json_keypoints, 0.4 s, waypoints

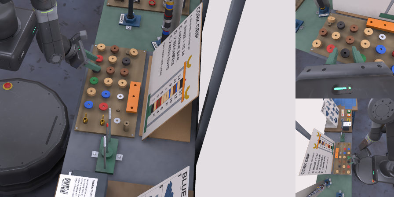R 435 -30 51, 63 32 -71, 47 -89 1, 42. Base. Camera 753 -1185 1402, -6 61 -79, 98 18 7
{"arm": {"points": [359.6, -69.0, 136.2, 420.4, -2.6, 51.0, 449.2, -57.4, 51.4]}, "base": [0.0, 0.0, 0.000]}

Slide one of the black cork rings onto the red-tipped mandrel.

{"arm": {"points": [361.0, -69.2, 109.6, 422.0, -2.0, 25.2, 451.1, -56.7, 25.5]}, "base": [0.2, 0.1, 0.000]}
